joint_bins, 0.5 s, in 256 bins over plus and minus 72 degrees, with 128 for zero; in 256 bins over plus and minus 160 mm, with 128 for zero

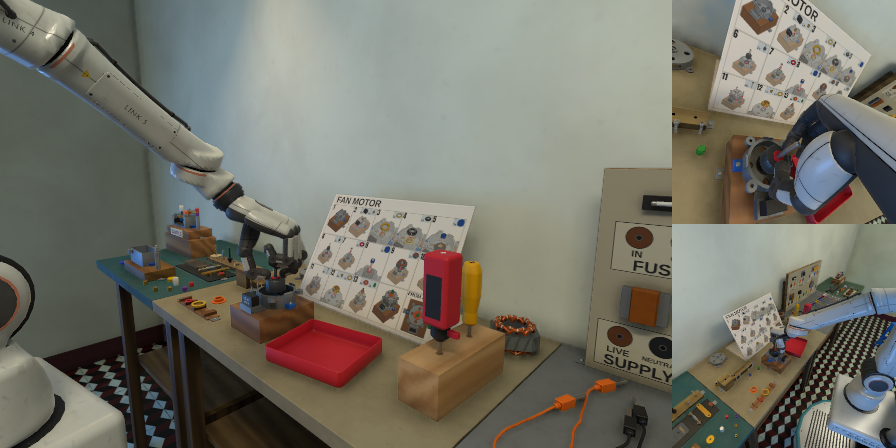R joints -4 -5 130 -60 43 71, 545 -52 103, 2 -2 -100, 74 -67 3, 4, tips 24 48 155, 25 86 156, 9 61 105, -14 57 94, -30 55 85. Torso joints 399. Base. Camera -56 -627 366, 81 56 -17, 57 -82 -1

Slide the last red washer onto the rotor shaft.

128 123 124 135 136 115 11 128 127 128 128 129 128 128 128 128 128 128 128 128 128 128 128 128 128 128
